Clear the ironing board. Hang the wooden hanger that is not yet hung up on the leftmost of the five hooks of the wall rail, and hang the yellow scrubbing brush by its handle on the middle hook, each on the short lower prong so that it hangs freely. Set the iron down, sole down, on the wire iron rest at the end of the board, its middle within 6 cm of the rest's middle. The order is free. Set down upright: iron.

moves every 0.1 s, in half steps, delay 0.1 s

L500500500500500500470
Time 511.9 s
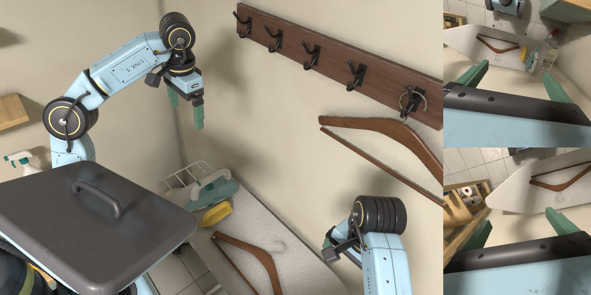C542 R571664332501600500441500580110e558644266 L479613410500600500441500580110e418597390

L499508504502492501500
L498522512502480501500e485504514
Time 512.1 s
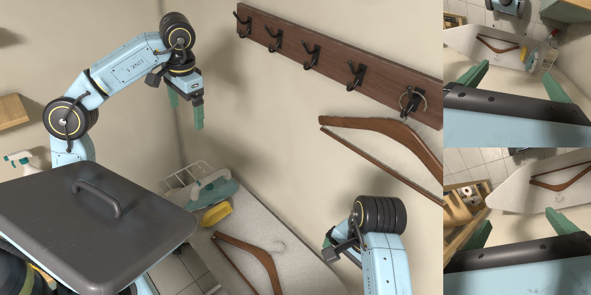C542 R571664332501600500441500580110e558644266 L479614410500600500440500580102e418597390

L496540520504468499500e474510527
L495556528508456501500e471514533
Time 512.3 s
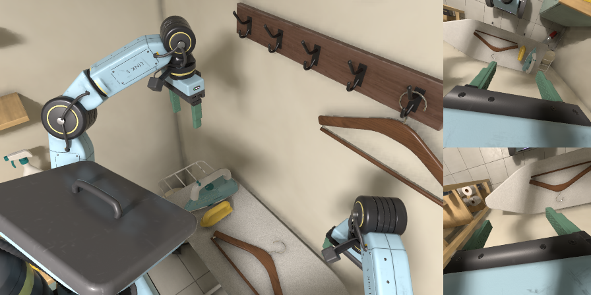C542 R571664331501600500441500580110e558644266 L479617412500600501433499574080e416597391

L496566532510444501500e471518537
L495576536511434499500e473522544
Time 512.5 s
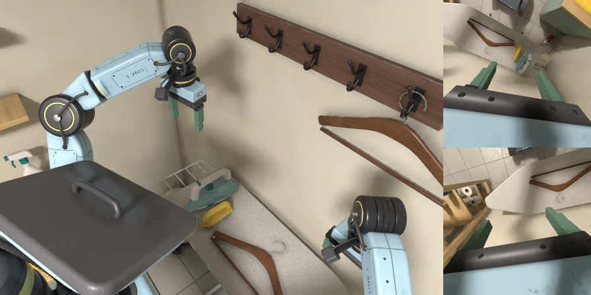C542 R571664332501600500441500580110e558644266 L478623415499600505420496560080e413598395

L494582538511430499500e476526547
L493586540511428499500e484532550
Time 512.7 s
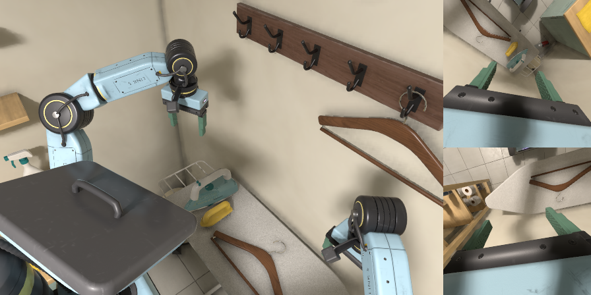C542 R571664331501600500441500580110e558644266 L478632419498600509408495538080e410601400

L495586542511426499500e489536553
L495588542511426497500e493540554
